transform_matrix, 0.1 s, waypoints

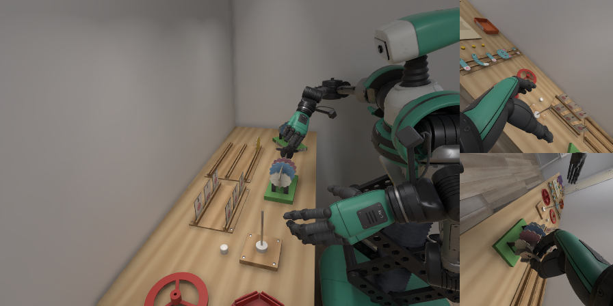R 423 -33 125, 46 2 -89, -3 100 1, 5, tips 16 41 122, 20 62 124, 4 60 122, -10 40 66, -21 39 60. L 366 444 237, 57 -69 -45, -69 -70 20, 96, tips 15 12 123, 21 -106 124, 4 -106 125, -13 -107 122, -28 -104 102. Base. Camera 414 872 561, 23 -86 -45, -97 -24 -4
right matrix: -0.889 -0.032 0.458 0.423 -0.024 0.999 0.024 -0.033 -0.458 0.010 -0.889 0.125; gripper: 0.005; thumb: 0.016 0.041 0.122; index: 0.020 0.062 0.124; middle: 0.004 0.060 0.122; ring: -0.010 0.040 0.066; little: -0.021 0.039 0.060
left matrix: 0.454 -0.687 0.567 0.366 -0.197 -0.698 -0.689 0.444 0.869 0.201 -0.452 0.237; gripper: 0.096; thumb: 0.015 0.012 0.123; index: 0.021 -0.106 0.124; middle: 0.004 -0.106 0.125; ring: -0.013 -0.107 0.122; little: -0.028 -0.104 0.102
base: 0.000 0.000 0.000

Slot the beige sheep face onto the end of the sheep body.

right gripper: 0.014; thumb: 0.014 0.034 0.124; index: 0.021 0.065 0.124; middle: 0.004 0.063 0.123
left matrix: 0.454 -0.687 0.567 0.366 -0.197 -0.698 -0.689 0.444 0.869 0.201 -0.452 0.236
